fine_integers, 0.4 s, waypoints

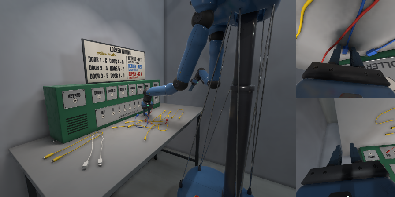R 351 -450 989, 46 7 -88, -15 99 0, 28. L 573 74 817, 28 -27 -92, 68 73 0, 31. Base. Camera -133 1027 1157, 57 -80 -17, -81 -58 -2
35075,-44957,98948,-1957,26477,488,2837,57333,7357,81654,10108,25695,-2091,3145,0,0,0

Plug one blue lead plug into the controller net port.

35144,-44943,98925,-1958,26485,490,2837,57360,7375,81542,9993,25737,-2073,48,-12,2,1
